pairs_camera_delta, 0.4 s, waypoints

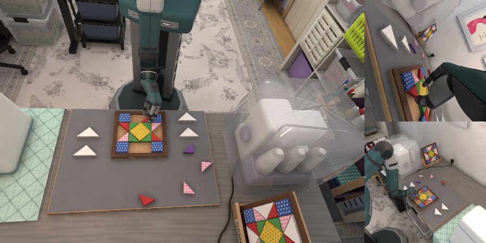R -135 -21 862, -38 80 47, 50 60 -62, 16, tips 15 25 124, 15 68 126, 6 43 74. Base. Camera 782, 14 -54 -83

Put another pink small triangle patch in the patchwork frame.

position x=+19 y=+20 z=-23 rotation rx=+3.5 ry=+7.4 rz=-0.1 grip=+4 thumb thumb_x=+0 thumb_y=-3 thumb_z=+0 index index_x=+0 index_y=+3 index_z=+0 middle middle_x=+0 middle_y=+0 middle_z=+0 | base forward=+0 left=+0 turn_left=+0.0
